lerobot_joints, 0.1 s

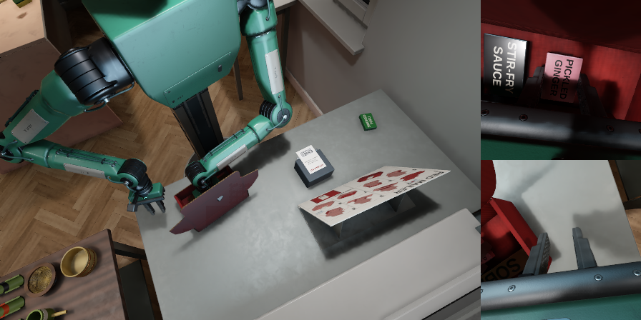R joints -44 54 -9 139 8 -72 73, 254 -362 147, 32 -14 -94, -42 -91 -1, 31. L joints 27 -4 -90 85 13 -88 90, 323 -166 33, 26 0 -97, 0 -100 0, 43. Torso joints 816. Base. Camera 695 -182 1049, -41 19 -89, 58 81 -10
{"right_j1.pos": -43.9, "right_j2.pos": 53.6, "right_j3.pos": -9.5, "right_j4.pos": 139.1, "right_j5.pos": 8.0, "right_j6.pos": -72.0, "right_j7.pos": 73.1, "right_grip.pos": 28, "left_j1.pos": 27.4, "left_j2.pos": -3.7, "left_j3.pos": -90.0, "left_j4.pos": 84.6, "left_j5.pos": 12.5, "left_j6.pos": -88.2, "left_j7.pos": 89.6, "left_grip.pos": 39, "t1.pos": 816.4, "forward.pos": 0.0, "left.pos": 0.0, "turn_left.pos": 0.0}

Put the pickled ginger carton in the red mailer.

{"right_j1.pos": -43.9, "right_j2.pos": 53.6, "right_j3.pos": -9.5, "right_j4.pos": 139.0, "right_j5.pos": 8.0, "right_j6.pos": -72.0, "right_j7.pos": 73.1, "right_grip.pos": 28, "left_j1.pos": 26.9, "left_j2.pos": -3.8, "left_j3.pos": -90.2, "left_j4.pos": 82.9, "left_j5.pos": 12.0, "left_j6.pos": -86.5, "left_j7.pos": 89.5, "left_grip.pos": 37, "t1.pos": 816.5, "forward.pos": 0.1, "left.pos": 0.1, "turn_left.pos": 0.0}
